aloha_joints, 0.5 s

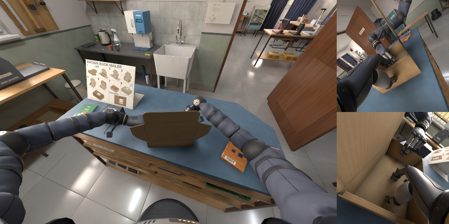R joints 49 22 -51 75 84 -82 -54, 516 -55 18, -17 1 -99, -5 100 2, 52, tips 15 13 124, 24 80 125, 6 81 125, -10 40 66, -21 39 60. L joints 68 51 -94 88 -29 43 85, 497 113 50, 1 -46 -89, -3 89 -46, 8, tips 15 -37 122, 23 -60 125, 7 -60 125, -10 -44 56, -22 -42 51. Torso joints 727. Base. Head 0 46. Camera 128 0 590, 70 0 -72, 0 -100 0
[1.189, 0.886, -1.648, 1.542, -0.511, 0.759, 1.490, 0.08, 0.015, -0.037, 0.122, 0.023, -0.060, 0.125, 0.007, -0.060, 0.125, -0.010, -0.044, 0.056, -0.022, -0.042, 0.051, 0.852, 0.383, -0.884, 1.306, 1.475, -1.429, -0.936, 0.54, 0.015, 0.013, 0.124, 0.024, 0.080, 0.125, 0.006, 0.081, 0.125, -0.010, 0.040, 0.066, -0.021, 0.039, 0.060, 0.727, 0.000, 0.000, 0.000, -0.001, 0.800]

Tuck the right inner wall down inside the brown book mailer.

[1.430, 0.818, -1.880, 1.613, -0.762, 0.666, 1.830, 0.00, 0.020, -0.065, 0.110, 0.020, -0.042, 0.117, 0.005, -0.042, 0.115, -0.010, -0.043, 0.056, -0.021, -0.042, 0.051, 0.852, 0.374, -0.898, 1.276, 1.460, -1.432, -0.941, 0.55, 0.016, 0.014, 0.125, 0.024, 0.079, 0.125, 0.005, 0.083, 0.128, -0.010, 0.040, 0.065, -0.021, 0.039, 0.060, 0.727, 0.000, 0.000, 0.000, -0.002, 0.800]
